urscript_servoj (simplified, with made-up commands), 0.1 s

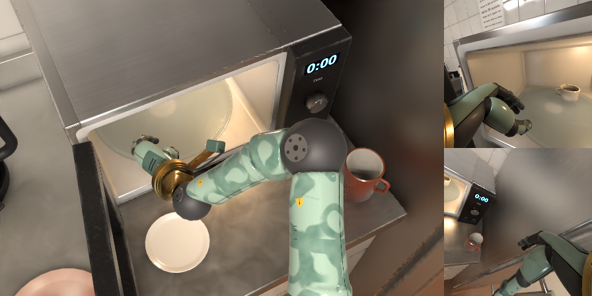R joints 151 5 84 80 114 91 -106, 342 31 339, 0 0 -100, 100 0 0, 81, tips 13 -10 103, 18 89 104, 3 90 105. L joints 122 10 -55 119 -16 50 98, 368 504 106, 67 10 -73, -3 -98 -17, 21, tips 13 -21 104, 17 -54 105, 4 -56 105. Torso joints 761. Camera -44 255 823, 52 17 -84, 32 -95 0
right: servoj([2.6317, 0.0830, 1.4723, 1.3893, 1.9872, 1.5854, -1.8529])
right: rq_move(0)
right: set_thumb([0.013, -0.010, 0.103])
right: set_index([0.018, 0.089, 0.104])
right: set_middle([0.003, 0.090, 0.105])
left: servoj([2.1375, 0.1828, -0.9561, 2.0725, -0.2837, 0.8690, 1.7054])
left: rq_move(188)
left: set_thumb([0.013, -0.021, 0.104])
left: set_index([0.017, -0.054, 0.105])
left: set_middle([0.004, -0.056, 0.105])
set_torso([0.761])

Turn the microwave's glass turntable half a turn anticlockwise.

left: servoj([2.0433, 0.2201, -0.8776, 1.9370, -0.1063, 0.7553, 1.7517])
left: rq_move(213)
left: set_thumb([0.013, -0.025, 0.104])
left: set_index([0.018, -0.049, 0.105])
left: set_middle([0.004, -0.051, 0.105])
